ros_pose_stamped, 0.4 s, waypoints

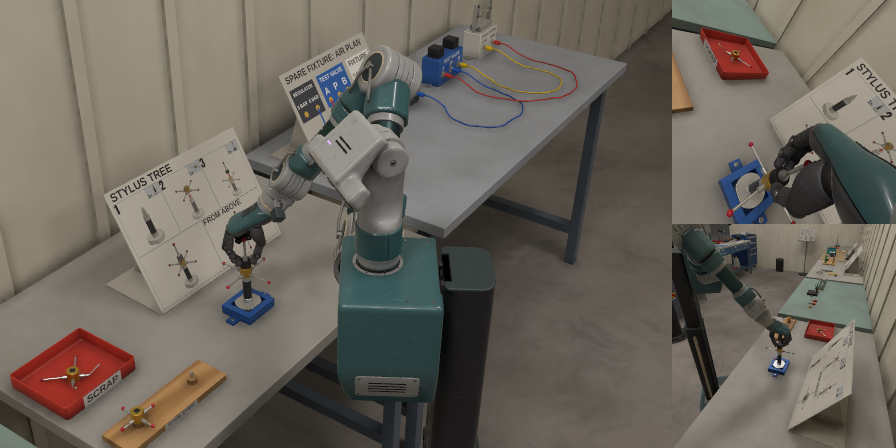R 332 -456 142, -1 2 -100, 100 -1 -1, 16, tips 14 31 124, 23 62 125, 6 63 125, -10 42 56, -22 42 51. Base. Camera 73 1217 1314, 3 -84 -54, -100 -4 1
pose: {position: {x: 0.3325, y: -0.4560, z: 0.1421}, orientation: {x: -0.710, y: -0.704, z: -0.005, w: 0.009}}
gripper: {position: 0.0164}
thumb: {thumb_x: 0.0142, thumb_y: 0.0310, thumb_z: 0.1235}
index: {index_x: 0.0232, index_y: 0.0617, index_z: 0.1246}
middle: {middle_x: 0.0062, middle_y: 0.0633, middle_z: 0.1247}
ring: {ring_x: -0.0102, ring_y: 0.0422, ring_z: 0.0559}
little: {little_x: -0.0216, little_y: 0.0417, little_z: 0.0510}
base: {forward: 0.0000, left: 0.0000, turn_left: 0.000}

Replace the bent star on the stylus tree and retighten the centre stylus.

pose: {position: {x: 0.3332, y: -0.4563, z: 0.1408}, orientation: {x: -0.948, y: -0.318, z: 0.001, w: 0.004}}
gripper: {position: 0.0014}
thumb: {thumb_x: 0.0155, thumb_y: 0.0439, thumb_z: 0.1197}
index: {index_x: 0.0225, index_y: 0.0579, index_z: 0.1235}
middle: {middle_x: 0.0059, middle_y: 0.0564, middle_z: 0.1222}
ring: {ring_x: -0.0104, ring_y: 0.0426, ring_z: 0.0558}
little: {little_x: -0.0212, little_y: 0.0417, little_z: 0.0509}
base: {forward: -0.0001, left: -0.0001, turn_left: 0.000}
